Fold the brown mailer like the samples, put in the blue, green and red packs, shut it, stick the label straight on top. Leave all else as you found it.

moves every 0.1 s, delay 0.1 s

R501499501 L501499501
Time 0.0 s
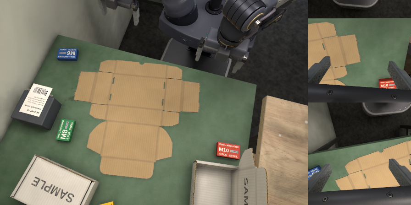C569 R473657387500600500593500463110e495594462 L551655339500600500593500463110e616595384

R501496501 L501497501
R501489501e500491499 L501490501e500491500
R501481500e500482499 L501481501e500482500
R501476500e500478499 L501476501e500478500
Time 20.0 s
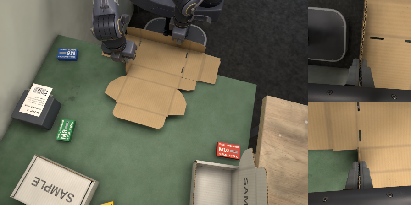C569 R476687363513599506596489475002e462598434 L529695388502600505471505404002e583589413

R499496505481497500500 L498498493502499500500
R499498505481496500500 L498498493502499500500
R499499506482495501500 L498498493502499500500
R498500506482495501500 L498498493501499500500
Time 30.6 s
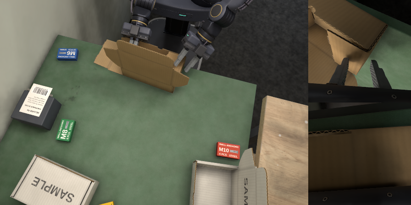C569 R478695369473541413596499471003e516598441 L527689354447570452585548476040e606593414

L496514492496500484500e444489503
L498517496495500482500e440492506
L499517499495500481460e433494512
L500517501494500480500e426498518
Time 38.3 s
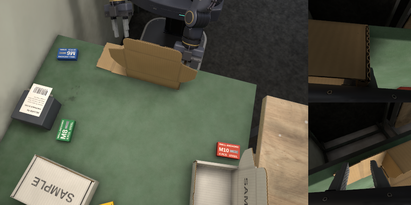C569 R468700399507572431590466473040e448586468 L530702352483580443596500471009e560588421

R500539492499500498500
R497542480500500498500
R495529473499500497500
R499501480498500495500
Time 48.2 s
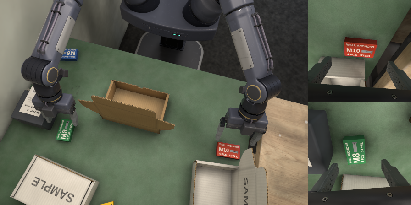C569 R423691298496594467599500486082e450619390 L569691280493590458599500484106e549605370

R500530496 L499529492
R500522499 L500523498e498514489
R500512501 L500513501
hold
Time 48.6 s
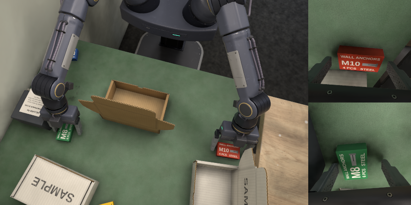C569 R423702296495594466599500486082e449624387 L569702277492590457599500483106e549610366

L500499501
R500498501500500500464 L500499501500500500470
R500499501
hold
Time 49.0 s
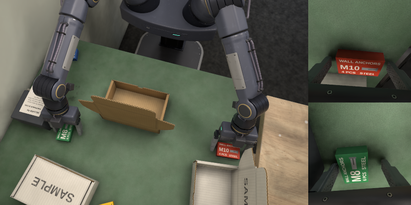C569 R423703296495594466599500486081e449624387 L569703277492590457599500483106e549611365

hold
R501499501
hold
hold
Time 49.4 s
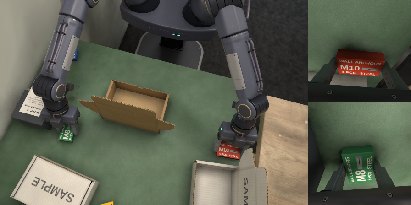C569 R423704296495594466599500486050e449624387 L569703277492590457599500483079e549611365

R501499501500500500495
R501495502 L500495502499500500495
R501478506 L501477508
R501457510 L503457514
R502446513 L503447518
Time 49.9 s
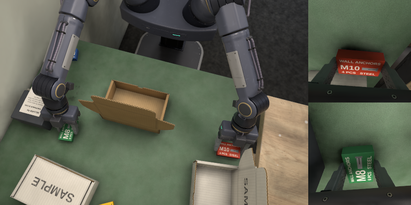C569 R423698297495594467599500486050e450619390 L569697278492590457599500483079e549605371

R502451512 L503452517e498479523
R501471508 L502471510
R500489503 L500489504
R500499500
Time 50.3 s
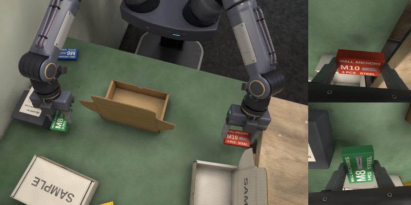C569 R424681301495594467599500486050e451612394 L570681284492590457599500483079e549599377

L500499501
L498498503
L481498511500501500500
L462498519
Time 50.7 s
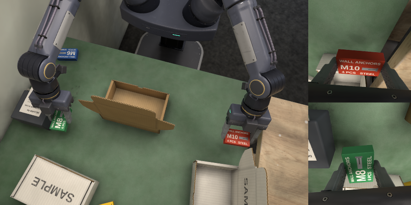C569 R424681301495594467599500486050e451612394 L569681285492590457599500483079e547598379

L453497524500501500500
L452497525500502500500e473495524
L452498525500502500500e472498525
L454498523500502500500e475500524
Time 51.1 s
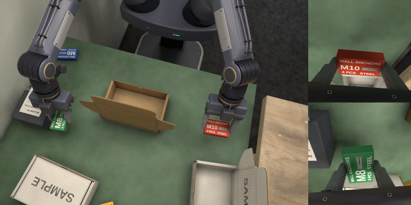C569 R423681301495594467599500486050e451612394 L549681294491590457598500480079e536595391

L453498524500502500500e476501524
L452497524500502500500e476502525
L454498524e477504524
L454498524500502500500e478505524
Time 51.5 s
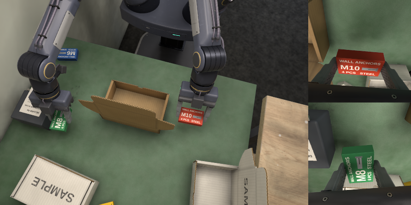C569 R423682301495594467599500486050e451612394 L528680304491590457598500478079e526595403

L453498524e478507524
L453498524500502501500e478508524
L454497524500502501500
L457500522500502500500
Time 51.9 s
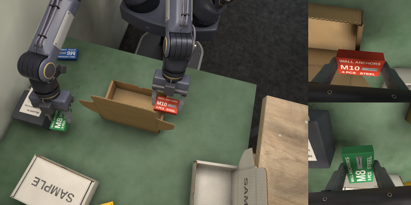C569 R423682301495594467599500486050e451612394 L508680315489590457597500475079e517598414

L467514517
L480529511
L493541505e489515490
L500545502e491515484
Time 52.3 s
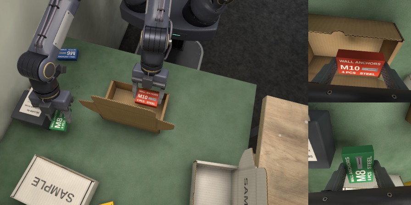C569 R423682301495594467599500486050e451612394 L495688321489590458597500474079e511604416

L502534501e494511485
R502498504 L502523501500500500510e496508489
R510498521500501500500 L501510501500500500509e498504494
R518497537500502500500 L501500501e499501498
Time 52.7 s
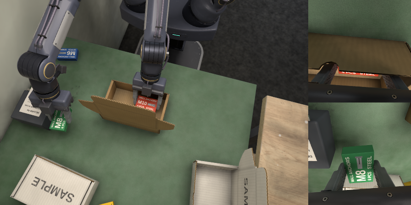C569 R423682301495594467599500486050e451612395 L495701321489590458597500474079e509607412

R522495544500502501500 L501480501e502495506
R523497543500503500500 L501465501e505491511
R527498535500503500500 L501459500e507489513
R531498527501503500500 L501459500500501501460e508489510
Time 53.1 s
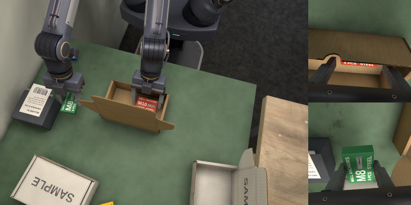C569 R432681318494594466598500482050e455596408 L495695321489590458597500474088e510605415

R537498516501502500500 L504462497501504500460
R541497507500502500500 L507466495502508499470
R545498499500503500500 L511474491502513499500
R549498494500503500500 L514480489503517499500
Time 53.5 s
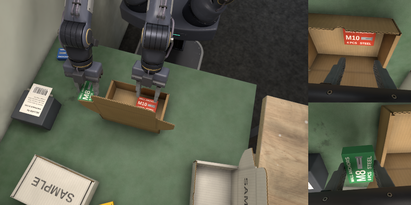C569 R449680326492594467598500478050e466590414 L497677319486591461594500466044e518597415

R550498491500502500500 L515483488503518498500
R547500490500502500500 L515483488503519498500
R532513491500502500500 L514484489504518498500
R517528491 L514484489504518499500e518498477
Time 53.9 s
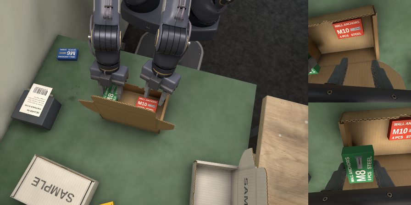C569 R467680322491594467597500475050e475590412 L502671314480593468583499444044e526593407

R505540492 L513484489503518499500
R500545493 L514484489503518498500
R498536497 L515484489503518498500
R500524500500500500510 L515483489503519498500
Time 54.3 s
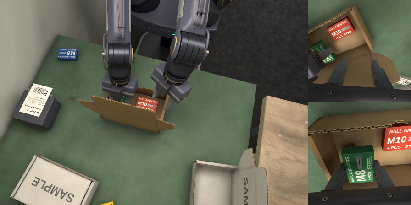C569 R471698318491594467596500474050e479599401 L509663309475595481563501422044e536592395

R500510501500500500509 L515483489504519499500
R500499501 L515484490504518498500
R500481503 L515484489503518498500
R501465505 L514484489503518499500
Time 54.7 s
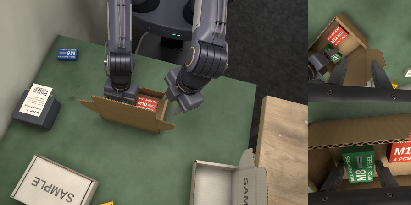C569 R471702318491594468596500474059e478599401 L515656303474596494539504408044e542596384

R502458505e501484519 L511487486503518499500
R501460506500500500540 L505492484502517499500
R495469509500500500540 L500498484501515499500
R489478513500499500540 L496500484500513500500
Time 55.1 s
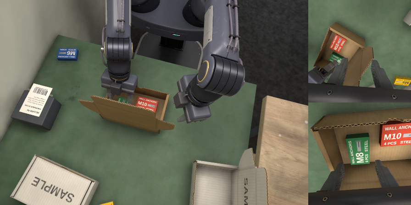C569 R472687320491594467597500474059e478594408 L519652297475597503516507402044e546604373

R484484517500498500540 L494501486499512501500
R476491525500497500540 L497501492499507501500
R468497535500496500531 L499500499500502500500
R463500541500496500500
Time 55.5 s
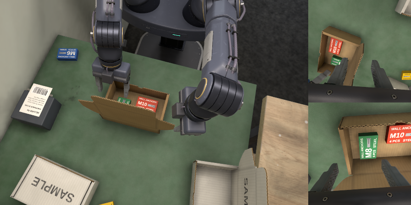C569 R465680327492594467597500477090e473588416 L518653291476597507500507400044e548618361

R462501541500496500500
R463501540500496500500
R463501540501496500500
R463501540501496500500
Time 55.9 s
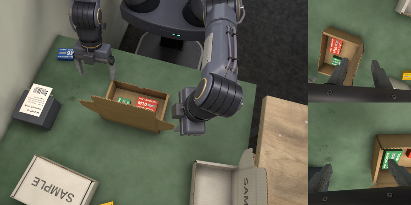C569 R447680346495594466599500484106e458582433 L518652292476597507500508400044e549619360

R462501540500496500500
R463501540500496501500
R464500540500496501500
R463500541501496500500
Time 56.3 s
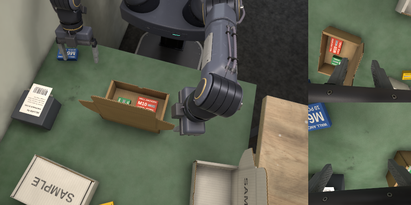C569 R433681361496594466599500489106e451581444 L518652292476597507500507400044e549619360

R463501540501496500500
R464501539500496500500
R466501537500496500500
R479500524
